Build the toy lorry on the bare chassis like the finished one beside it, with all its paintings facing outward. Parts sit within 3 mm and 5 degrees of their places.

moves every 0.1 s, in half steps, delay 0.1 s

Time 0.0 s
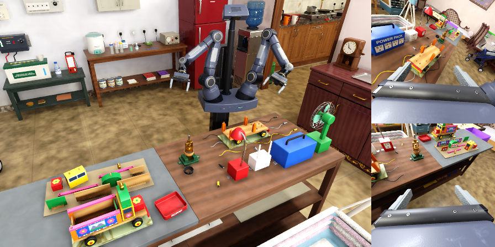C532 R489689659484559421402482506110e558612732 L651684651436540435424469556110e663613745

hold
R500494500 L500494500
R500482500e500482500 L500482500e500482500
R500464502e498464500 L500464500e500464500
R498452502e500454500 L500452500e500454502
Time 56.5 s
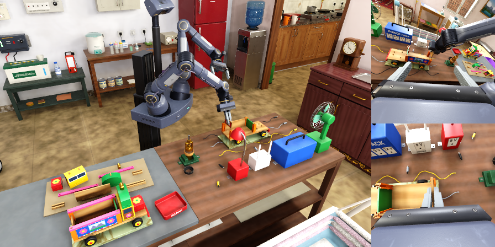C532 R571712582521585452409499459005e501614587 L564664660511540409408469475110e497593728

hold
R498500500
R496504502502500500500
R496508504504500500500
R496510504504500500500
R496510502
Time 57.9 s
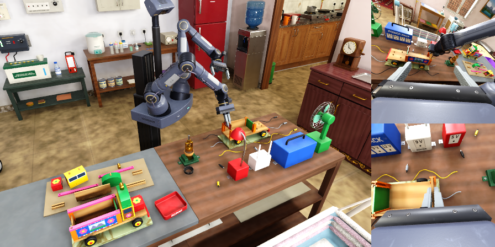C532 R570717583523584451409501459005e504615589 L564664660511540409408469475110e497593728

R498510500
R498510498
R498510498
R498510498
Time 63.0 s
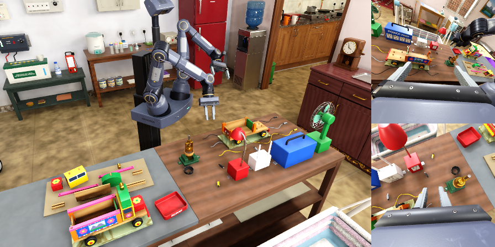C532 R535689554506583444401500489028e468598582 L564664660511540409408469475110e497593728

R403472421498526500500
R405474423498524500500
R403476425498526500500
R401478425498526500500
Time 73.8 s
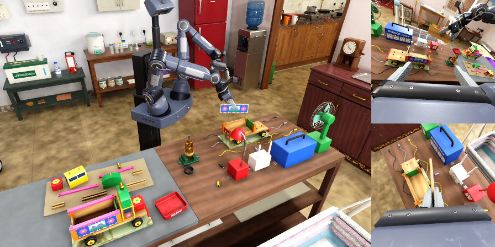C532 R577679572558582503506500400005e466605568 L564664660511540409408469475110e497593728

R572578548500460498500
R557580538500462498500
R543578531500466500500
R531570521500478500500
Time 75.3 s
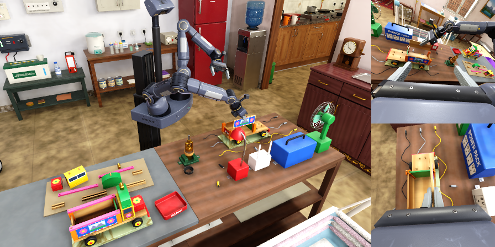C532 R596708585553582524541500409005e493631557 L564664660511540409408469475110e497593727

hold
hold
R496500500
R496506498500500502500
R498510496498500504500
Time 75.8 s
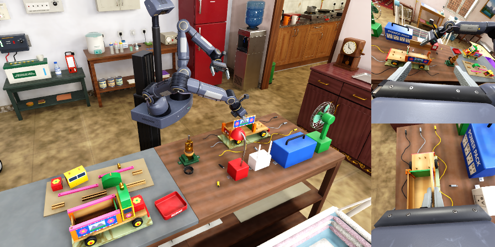C532 R595709585552582524541500409005e493632556 L564664660511540409408469475110e497593728

R500510498
R498510502
R498506502
R500504502
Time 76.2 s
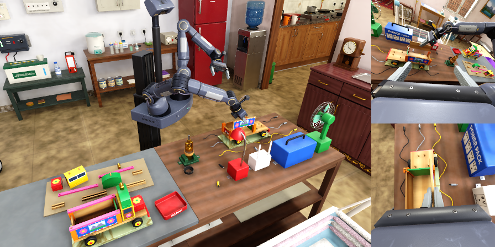C532 R595711584551583523541500409005e494632557 L564664660511540409408469475110e497593727

R500504500502500498500
R498508500502500496500
R498508500502500496500
R498508500
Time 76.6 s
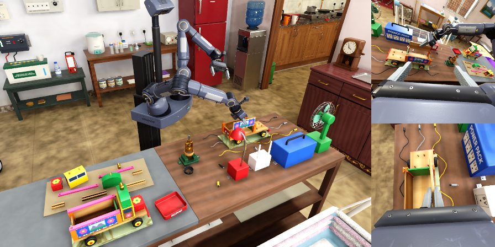C532 R596713584553582524541500409005e494634556 L563664660511540409408469475110e497593727

R496510500502500498500
R496510500
R498510500
R498510500
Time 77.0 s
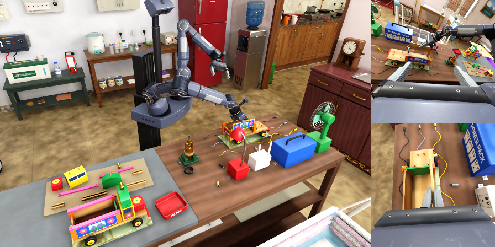C532 R595715584553581525541501409005e494635555 L564664660511540409408469475110e497593728

R498510500
R498510500
R498510500
R498510500
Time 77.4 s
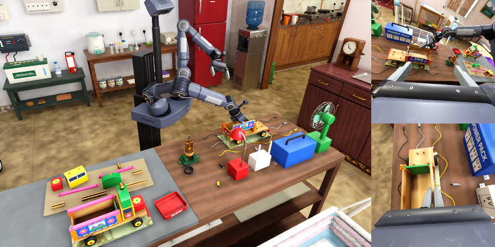C532 R595718584553581525541501409005e495636555 L564664660511540409408469475110e497593727

R498510500
R498510502
R498510502
R498510502
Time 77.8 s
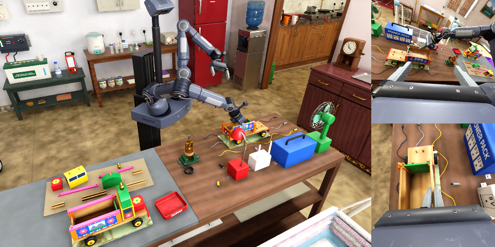C532 R595720584553581524541501409005e495637554 L564664660511540409408469475110e497593728

R498510500
R498510500
R498510500
R498510500
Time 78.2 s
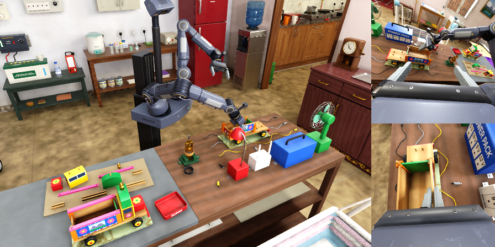C532 R595722584553581525541501409005e496639554 L564664660511540409408469475110e497593727

R498510500
R498510500
R498510500
R498510500
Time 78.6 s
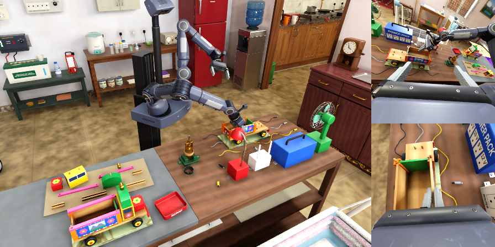C532 R595725584553581525541501409005e497640554 L564664660511540409408469475110e497593727

R498510500
hold
hold
R498502500500500500512
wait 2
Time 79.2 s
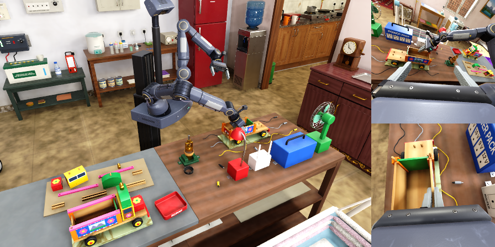C532 R595726584554581525541500409005e497641554 L564664660511540409408469475110e497593727

hold
hold
hold
hold
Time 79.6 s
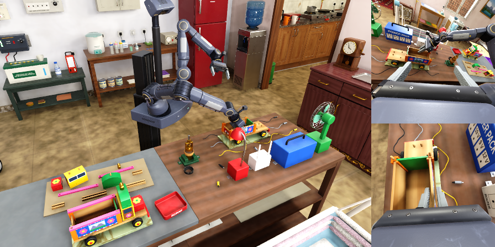C532 R596727584553581525541501409017e497641554 L564664660511540409408469475110e497593728

R494488500
R490474498
R484452495
R476434491
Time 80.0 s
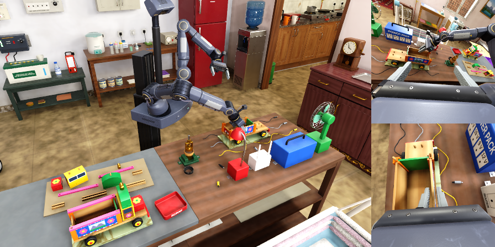C532 R594723584553581524541500409017e494638553 L564664660511540409408469475110e497593727

R461416477e446448494
R445404462500500500540
R428408450500500500540e407456477
R412418441500500500540e391470470
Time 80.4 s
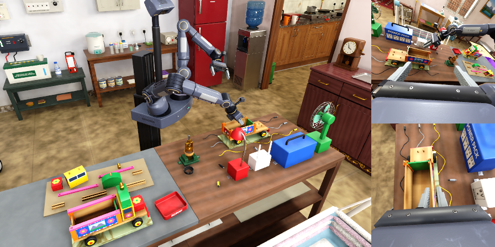C532 R587708579554581524541500409017e485630552 L564664660511540409408469475110e497593727

R400432435500502500540e383474474
R392442438500504500540e379480482
R390452442500504502540e382488488
R388460442500504502540e380498492
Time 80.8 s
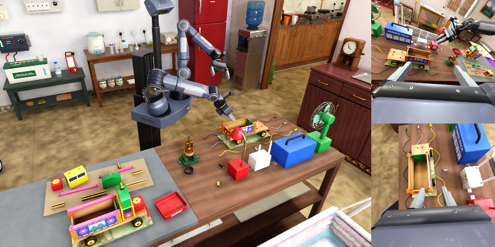C532 R565692565554581523539500408056e454622547 L563664660511540409408469475110e497593728

R384466442500506502540e376504498
R380472444500508502540e374512504
R378476446500508502529e376518512
R378482446500508500500e381522522
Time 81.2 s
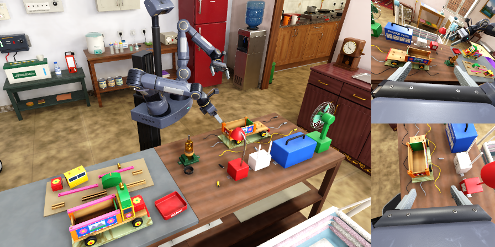C532 R543686555554581520535500406095e435623548 L563664660511540409408469475110e497593728

R376486446500510500500e383522532
R376488450500510502500e389536532
R372492448500510502500
R372496450502510502500e399546543
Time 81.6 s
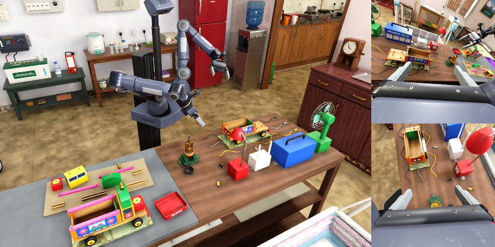C532 R518683544555582516529499404110e410628554 L563664659511540409408469475110e497593728

R372498452500512502500e405562539
R372502450500514502500e409582535
R370506450500516502500e417594535
R372508452500516502500e431580542
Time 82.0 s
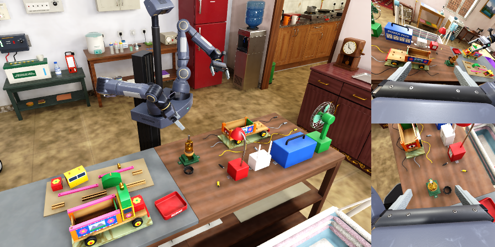C532 R488682532555583511520500402110e386645564 L563664659511540409408469475110e497593728

R370510452500516502500e442572546
R370512454500518504500e450560550
R372516456500518504500e458540553
R368518456500520504500e464532553
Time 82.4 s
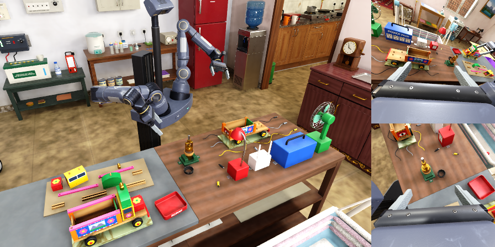C532 R465684524555583505510500400110e377655571 L563664659511540409408469475110e497593728

R373520458500522504500e471554539
R371522458500524504500e479582523
R373526458500524504500e486586514
R373528460500526504500e492572514
